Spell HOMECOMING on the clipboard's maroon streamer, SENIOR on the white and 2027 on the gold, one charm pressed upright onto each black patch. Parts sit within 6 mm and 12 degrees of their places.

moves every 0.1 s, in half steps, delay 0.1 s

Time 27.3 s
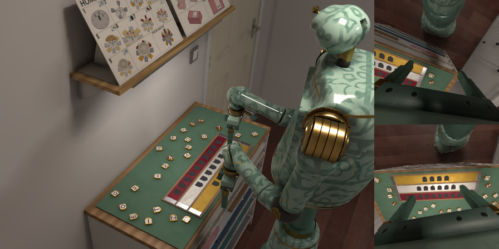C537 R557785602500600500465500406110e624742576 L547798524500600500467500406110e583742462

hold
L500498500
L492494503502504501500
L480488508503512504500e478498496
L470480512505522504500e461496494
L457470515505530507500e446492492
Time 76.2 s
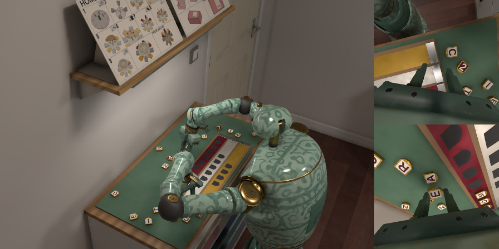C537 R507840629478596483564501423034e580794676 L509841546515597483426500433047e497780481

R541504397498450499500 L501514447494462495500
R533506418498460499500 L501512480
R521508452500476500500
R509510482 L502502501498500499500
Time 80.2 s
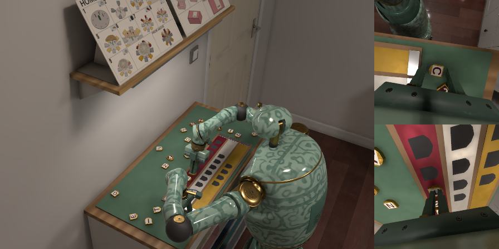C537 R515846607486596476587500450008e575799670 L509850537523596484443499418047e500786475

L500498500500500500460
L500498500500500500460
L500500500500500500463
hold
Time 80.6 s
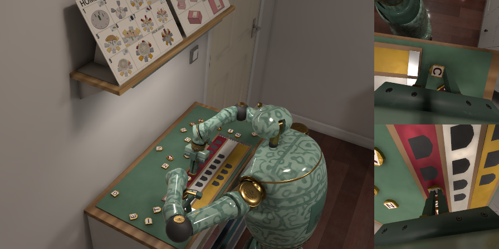C537 R515846607486596476587500450008e575799670 L509850537522596484443499418034e500786475

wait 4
L497500501
hold
hold
hold
R502496501 L500478500
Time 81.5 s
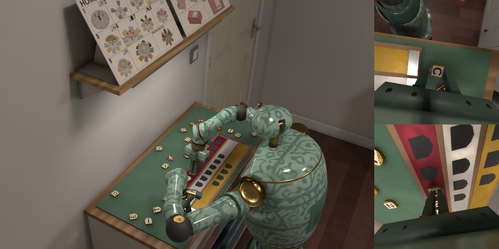C537 R515846607486596476587500450008e575799670 L508850537522596484443499418034e500786475

R506478505501504498540 L501456507500502500500
R530468526504522497540 L507454537500518500500
R559470553510542494526 L513466569500538500500
R581484577511560490500 L517482599500552500500
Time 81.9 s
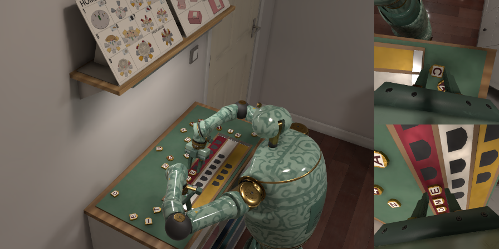C537 R519842610485597479581500442048e579792675 L509842542521596482436500423034e495780484

R592494589511570486500 L519492613500560500500
R600498593510574485500 L520500619501564498500
R603498594510576483500 L521500621503564499500
R601500593507574481500 L520500620503564499500
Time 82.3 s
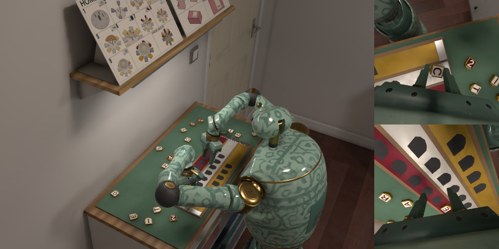C537 R538840629487599494543500410051e596781686 L513841566512596474409500458034e488773515

R601500593505576480500 L520500620502564501500
R600500593501574479500 L520502620502564501500
R601498593499574479500e611492527 L520502620502564501500
R601498593496576480500 L520500620503564499500
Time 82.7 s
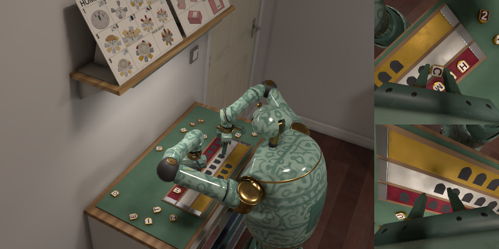C537 R559841648499600499491499400051e619776693 L517841591499596471400500503034e491774544

R602498592494576480500 L519500618503564499500
R601498591493574481500 L517502604502556501500
R601498591491574482500 L514506582502544501500
R601500593488576483500 L506508547502526501500
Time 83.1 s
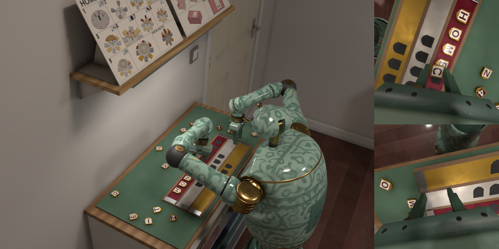C537 R579840667510599492441499419051e646780695 L521841614488596474410501543034e499779564

R597502589486572487500 L501510516
R585508577487564489500 L497506501502502501500e496514498
R570514563491552491500
R542514538495530493500
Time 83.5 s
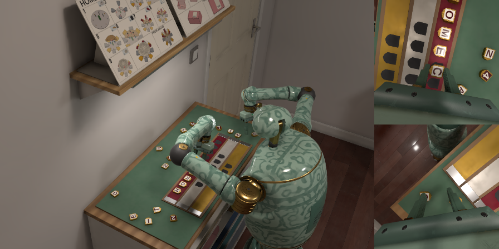C537 R598842685510597476410499457051e666789690 L521842618486596476413500550034e500782565

R515512514499510497500
hold
hold
hold
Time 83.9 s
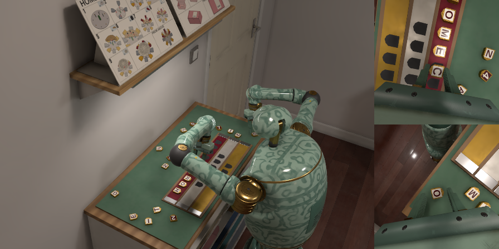C537 R601844688510596474406500465051e667790689 L521842618486596476413500550034e500782565

hold
hold
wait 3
L497516496
L495530496
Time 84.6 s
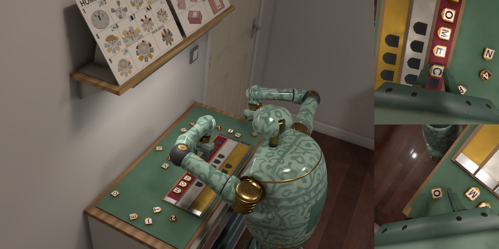C537 R601844688510596474406500465051e667790689 L521843618486596476413500550034e500783565

L497530496
L499516497500500500510
L501506498500500500509
hold
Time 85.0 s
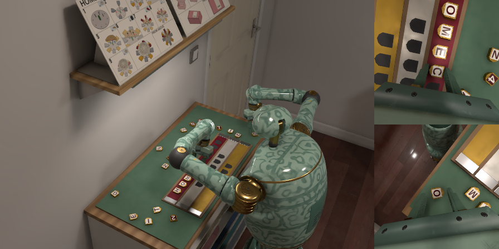C537 R601844688510596474406500465051e667790689 L520848617486596476413500550043e499786565

hold
hold
L501488498
L501476498
L500480500
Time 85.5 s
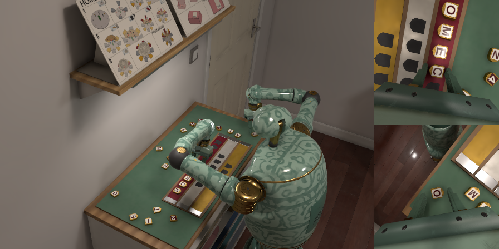C537 R601844688510596474406500465051e667790689 L520847617486596476413500550043e499784565

hold
hold
hold
L501498498500500500466
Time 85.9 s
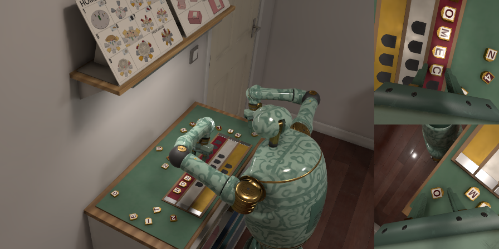C537 R601844688510596474406500465051e667790689 L520845617486596476413500550043e499783565

hold
hold
hold
L501504498
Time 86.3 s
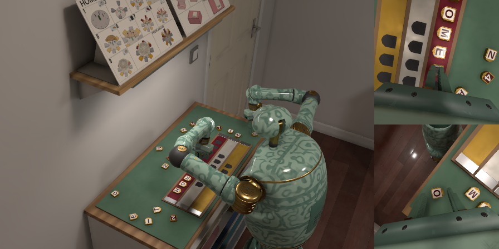C537 R601844688510596474406500465051e667790689 L520845617486596476413500550008e499783565

L501508498
L500512500
L500512500
L500510500
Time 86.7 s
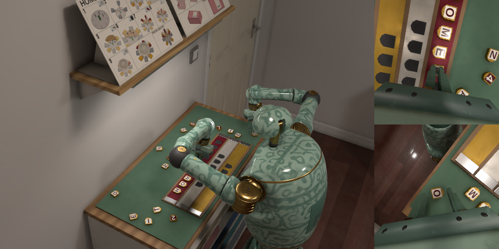C537 R601844688510596474406500465051e667790689 L520846617486596476413500550008e499784565

hold
hold
R479490497502474501500 L500492500
R454480493504446502500 L498476495502496501540
R434482490504424502500 L480470468504476500540
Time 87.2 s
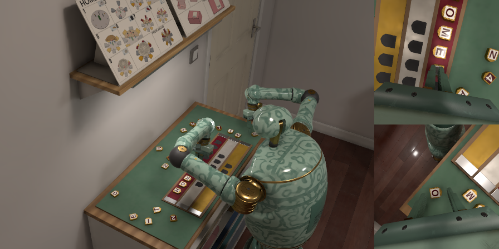C537 R597842688514597478414500448051e661787691 L520844617486596476413500549028e499782564

R426492487505414504500 L461478434505452498523
R423498485504408506500 L441488410508432497500e449484393
R422498487503408508500 L434496397510420498500e449494371
R424498488501408507500 L432498392510416498500
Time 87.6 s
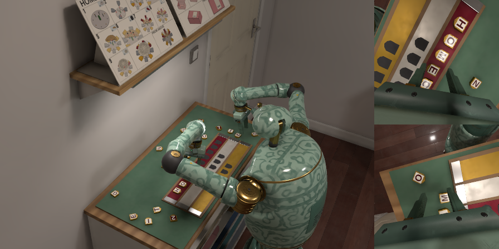C537 R581841685520598492463500407051e642781695 L509841601497598478400499507051e490779544

R424500488501408507500 L433498390509416500500
R424500488500408509500 L430498391510414503500
R424500488498410508500 L432500392509416504500
R424498488498408508500 L430498391508416506500
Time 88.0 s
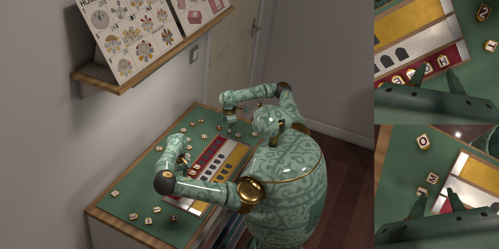C537 R565841682517599504529499404051e626783696 L495841578507599488414500448051e487778513

R424498488497408507500 L430498391507416508500
R426500489497408507500 L432500392505416507500
R426500489495408506500 L431500394505416509500
R426500489494408504500 L431498394502416510500
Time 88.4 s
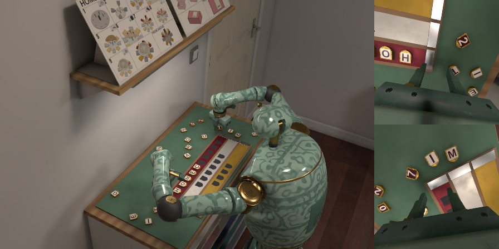C537 R549841680507599509582499443051e614788694 L481841555507600498460500408051e494782486

R426498489494410504500 L433500394499420511500
R425498490494410504500 L441508407499430511500
R423498489494408504500 L452514426498442508500
R423500489493408501500 L470514457497466505500
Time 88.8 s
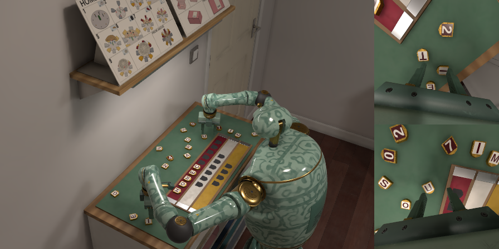C537 R533841677500600507600499506051e602795690 L468843536501600500510500401051e502787472

R423500489494408499500 L488512483499488502500
R424500492494408499500
R427500491495410497500
R435506491496420498500
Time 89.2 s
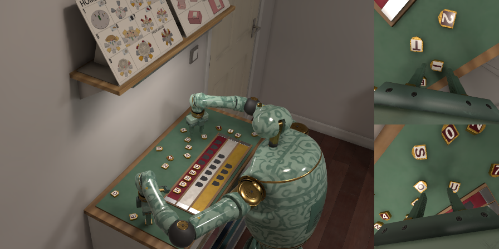C537 R517841675500600501575500566051e587801681 L467844534500600500516500401051e502788471

R448512493498436499500
R472514498500464500500
R490510502
hold
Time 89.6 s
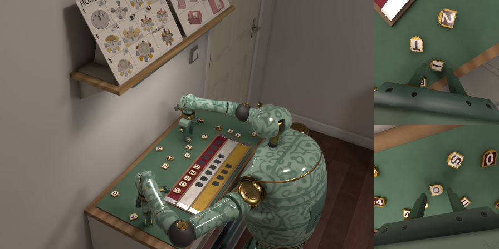C537 R509844673500600500551500586051e580803675 L467844534500600500516500401051e502788471

R502500501500500500500
R502500501
hold
R502500501
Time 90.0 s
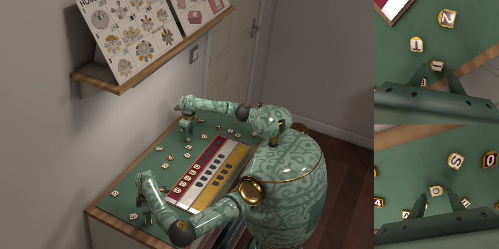C537 R509844674501600500551500586051e580804675 L467844534500600500516500401051e502788471

R505512498
R509524495500502500500
R508528497
R505522498
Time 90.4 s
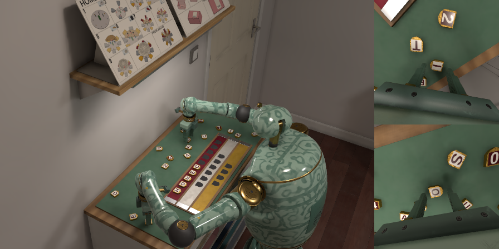C537 R510848673501600500552500585051e581806676 L467844534500600500516500401051e502788471

hold
R501502498
hold
R500498500500500500460
R500498500500500500460
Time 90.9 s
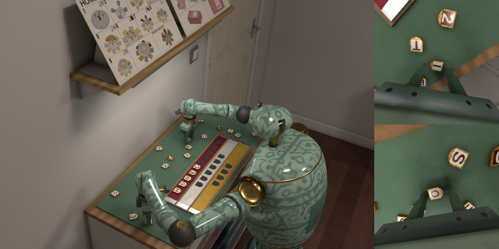C537 R511850673501600500552500585051e582807676 L467844534500600500516500401051e502788471

R500498500500500500460
hold
hold
hold
R501476498
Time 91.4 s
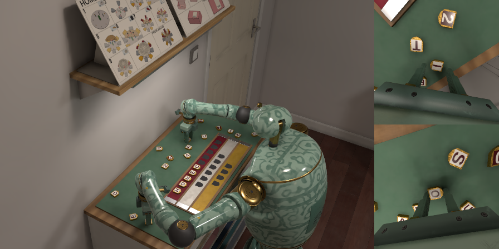C537 R510850673501600500552500585034e581807675 L467844534500600500516500401051e502788471

R503454495499506502500
R511452472502530501500
R522466444500556500500
R529482421500578500500
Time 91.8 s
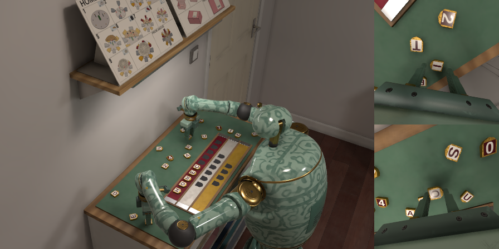C537 R512842667500600500568500573034e583801678 L467844534500600500516500401051e502788471

R534492406500590500500
R537498400498596499500
R537500400498598499500
R536500402498600499500
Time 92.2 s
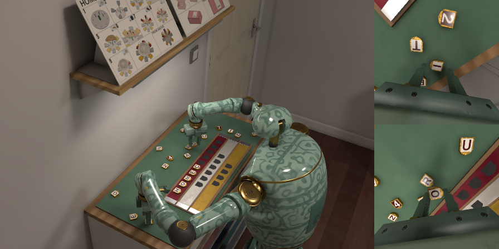C537 R519841648499600501599501514034e584793679 L467844534500600500516500401051e502788471

R536500402498596499500
R531502413498584499500
R526506433498568499500
R515508460498540499500
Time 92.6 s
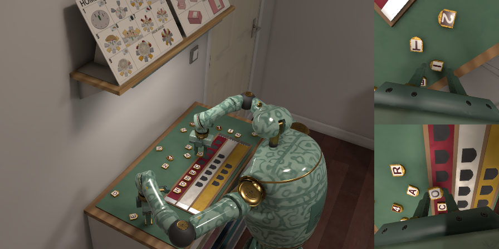C537 R526842630500600500589500455034e581785676 L467844534500600500516500401051e502788471

R505508485
R501506498500502500500
hold
hold
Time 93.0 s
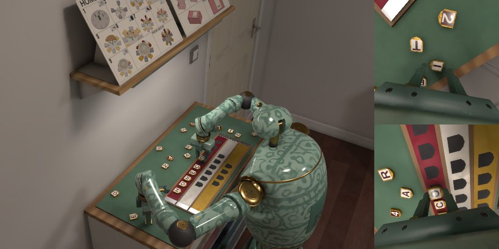C537 R526843628500600500586500449034e581785676 L467844534500600500516500401051e502788471

hold
R501516498
R502530496
R502530496
R501516498500500500510
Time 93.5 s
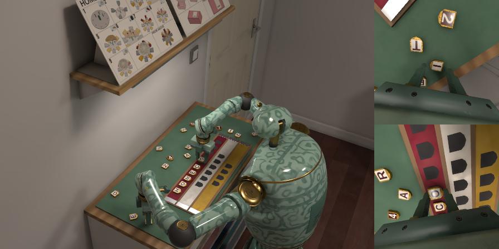C537 R526847628500600500586500449034e580788676 L467844534500600500516500401051e502788471

R502506501500500500509
hold
hold
hold
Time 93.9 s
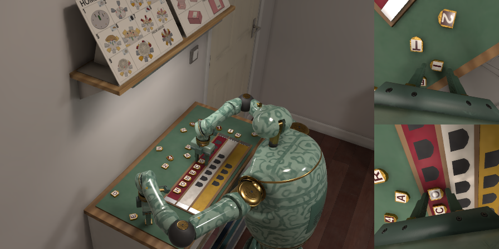C537 R527849628500600500586500449043e580788676 L467844534500600500516500401051e502788471

R500486500
R500476500
R500480500
hold
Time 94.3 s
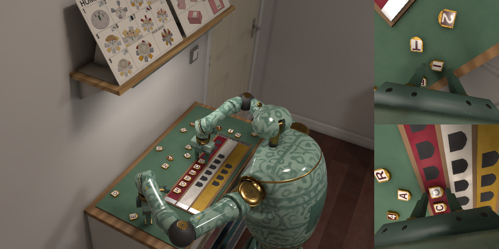C537 R526845628500600500586500449043e581786676 L467844534500600500516500401051e502788471

hold
hold
R503500499500500500466
hold
hold
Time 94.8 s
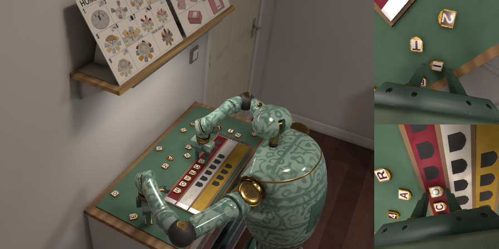C537 R527845628500600500586500449011e581786676 L467844534500600500516500401051e502788471

R500498500
R500502500
R501506498
R501512498
R503512499
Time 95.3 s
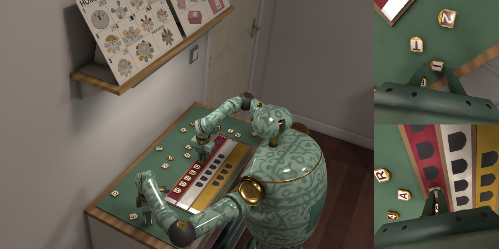C537 R526846628500600500586500449008e580787675 L467844534500600500516500401051e502788471

R502510501
R502512501
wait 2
R502492501
R506476505500504500538
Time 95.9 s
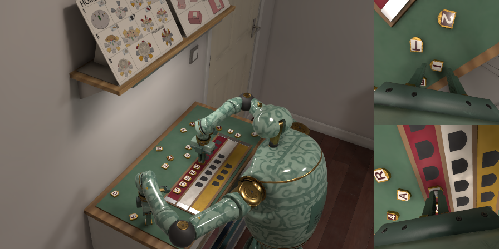C537 R526847628500600500586500449008e581787676 L467844534500600500516500401051e502788471

R528468529500524500500
R554472557500548500500
R578484582500568500500
R589494596500578500500
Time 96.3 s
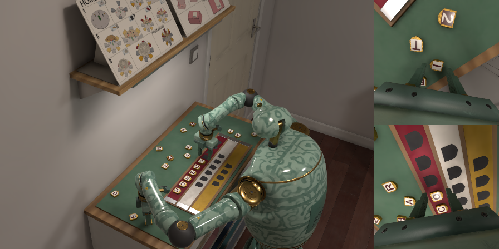C537 R534841636500600500572500431046e592780684 L467844534500600500516500401051e502788471

R594498601501582498500
R594498599501584498500
R595500602501584498500
R595500602501584498500
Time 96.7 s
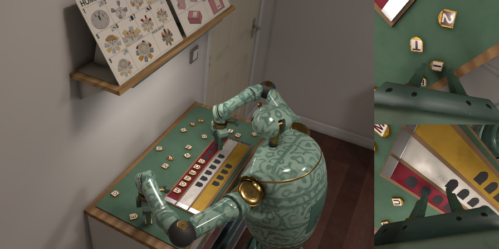C537 R553841656499600500522500402046e618778694 L467844534500600500516500401051e502788471

R595500602501584498500
R594500599501582498500
R583506587501572498500
R564514569501558498500
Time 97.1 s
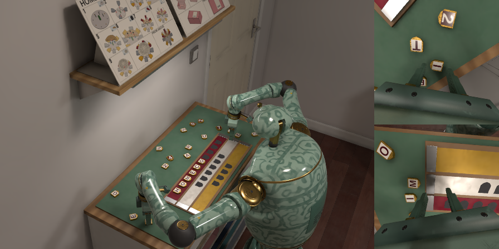C537 R572841677499600500464500407046e644781695 L467844534500600500516500401051e502788471

R538516541501534498500
R515512516
hold
R500502500
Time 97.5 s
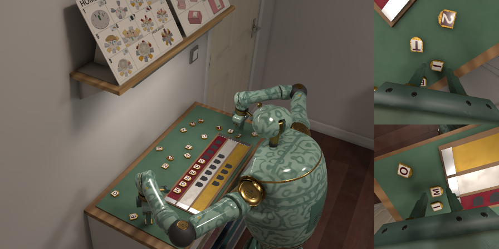C537 R578844684500600500445500416046e650783694 L467844534500600500516500401051e502788471

hold
hold
R497504505
R493510510500502500500
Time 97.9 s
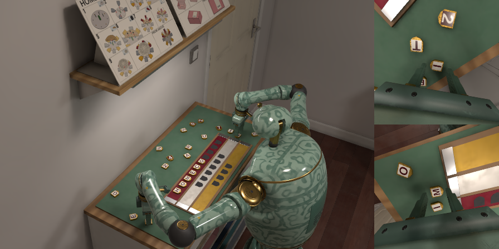C537 R578844685500600500445500416046e649783695 L467844534500600500516500401051e502788471

R494516508
R498518504
R500516500
R503514499
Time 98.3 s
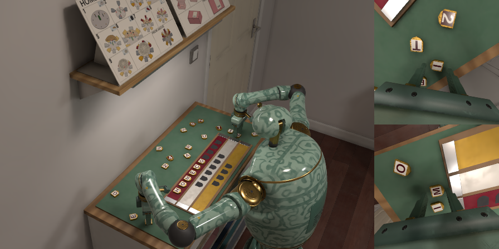C537 R577848686500600500445500417046e648785695 L467844534500600500516500401051e502788471

R503510499
R500506500
R500504500
hold
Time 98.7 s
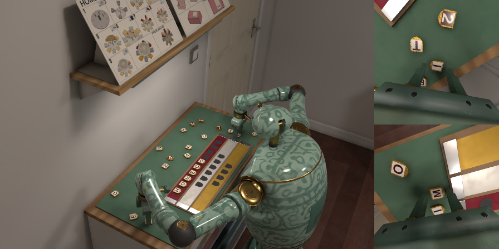C537 R577850686500600500445500417046e648785695 L467844534500600500516500401051e502788471

hold
hold
R501498498500500500460
R501498498500500500460
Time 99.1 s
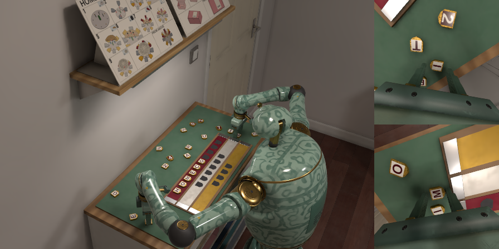C537 R577850686500600500445500417034e648785695 L467844534500600500516500401051e502788471

R500498500500500500466
hold
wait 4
R501476498
R498456495500496500500
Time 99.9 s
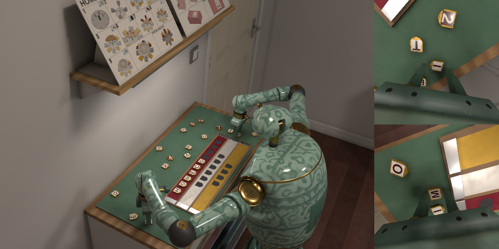C537 R577849686500600500445500417034e648785695 L467844534500600500516500401051e502788471

R476452475502476501500
R455466451500452500500
R434482430500432500500
R426494420498422499500
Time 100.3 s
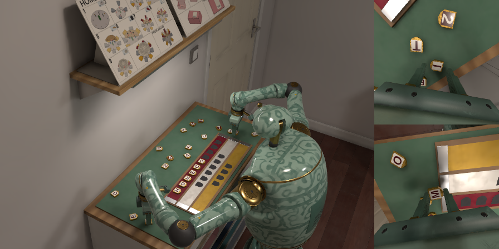C537 R569841677500600500473500404034e638780695 L467844534500600500516500401051e502788471

R423498416499418502500
R419500414499416502500
R420500413499416502500
R419500414497418501500
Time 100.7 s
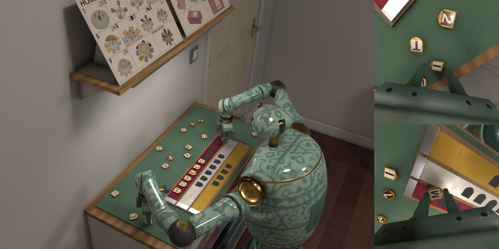C537 R552841659500600500532500405034e615779693 L467844534500600500516500401051e502788471

R421500415497418501500
R423500416499420502500
R432502425499428502500
R446504441499442502500
